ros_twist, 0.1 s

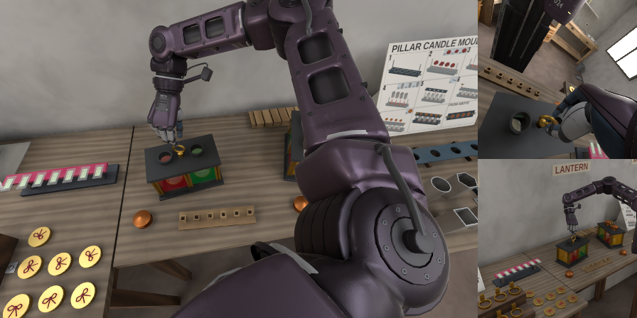R 463 -149 180, 0 0 -100, -60 80 0, 6, tips 12 26 104, 13 53 106, 6 37 62, -8 34 55, -18 33 50. Base. Head -40 55. Camera 106 -49 579, 44 -37 -82, -64 -77 0

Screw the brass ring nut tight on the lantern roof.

twist: {linear: {x: -0.018, y: 0.017, z: -0.049}, angular: {x: 0.00, y: 0.00, z: -0.06}}
gripper: {position: 0.006}
thumb: {thumb_x: 0.000, thumb_y: 0.000, thumb_z: 0.000}
index: {index_x: 0.000, index_y: 0.000, index_z: 0.000}
middle: {middle_x: 0.000, middle_y: 0.000, middle_z: 0.000}
ring: {ring_x: 0.000, ring_y: 0.000, ring_z: 0.000}
little: {little_x: 0.000, little_y: 0.000, little_z: 0.000}
cmd_vel: {linear: {x: 0.000, y: 0.000}, angular: {z: 0.00}}
head: {pan: 0.00, tilt: 0.00}
